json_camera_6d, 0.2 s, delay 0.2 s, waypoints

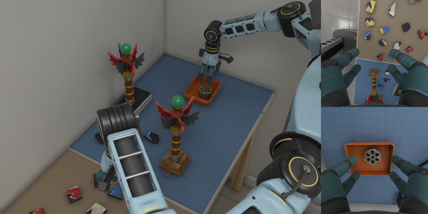R 208 -131 1579, 0 72 69, -46 61 -64, 61, tips 19 -39 131, 19 38 131, -19 39 131, -19 -39 131. L -85 190 873, 0 73 69, -93 -25 27, 56, tips 18 36 131, 19 -36 131, -19 -36 131, -19 36 131. Base. Camera 1107, 0 -73 -68
{"right": {"position": [0.208, -0.131, 1.579], "rotation": [0.888, 0.317, -0.333, -0.460, 0.614, -0.642], "gripper": 0.061, "thumb": [0.019, -0.039, 0.131], "index": [0.019, 0.038, 0.131], "middle": [-0.019, 0.039, 0.131], "ring": [-0.019, -0.039, 0.131]}, "left": {"position": [-0.085, 0.190, 0.873], "rotation": [-0.365, 0.639, -0.677, -0.931, -0.249, 0.266], "gripper": 0.056, "thumb": [0.018, 0.036, 0.131], "index": [0.019, -0.036, 0.131], "middle": [-0.019, -0.036, 0.131], "ring": [-0.019, 0.036, 0.131]}, "base": [0.000, 0.000, 0.000]}

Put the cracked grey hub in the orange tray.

{"right": {"position": [0.234, -0.150, 1.510], "rotation": [0.895, 0.303, -0.327, -0.446, 0.613, -0.652], "gripper": 0.061, "thumb": [0.019, -0.039, 0.131], "index": [0.019, 0.039, 0.131], "middle": [-0.019, 0.040, 0.131], "ring": [-0.019, -0.040, 0.131]}, "left": {"position": [-0.085, 0.190, 0.873], "rotation": [-0.364, 0.641, -0.676, -0.931, -0.247, 0.267], "gripper": 0.056, "thumb": [0.018, 0.037, 0.131], "index": [0.019, -0.037, 0.131], "middle": [-0.019, -0.035, 0.131], "ring": [-0.019, 0.035, 0.131]}, "base": [0.000, 0.000, 0.000]}
